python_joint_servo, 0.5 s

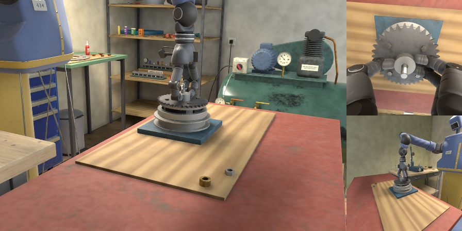R joints 111 34 -124 100 -68 12 72, 795 -234 111, 1 -5 -100, 15 99 -4, 38, tips 0 -31 157, 15 30 158, -15 30 158. Torso joints 716. Camera 1044 -1260 374, -25 92 -29, 96 27 3
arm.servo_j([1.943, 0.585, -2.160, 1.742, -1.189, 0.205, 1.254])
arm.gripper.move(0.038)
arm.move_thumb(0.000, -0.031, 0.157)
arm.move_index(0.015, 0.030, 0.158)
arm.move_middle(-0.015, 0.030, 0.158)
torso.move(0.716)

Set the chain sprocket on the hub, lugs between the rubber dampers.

arm.servo_j([1.944, 0.630, -2.174, 1.871, -1.117, -0.022, 1.329])
arm.gripper.move(0.023)
arm.move_thumb(0.000, -0.011, 0.150)
arm.move_index(0.015, 0.014, 0.153)
arm.move_middle(-0.015, 0.015, 0.153)
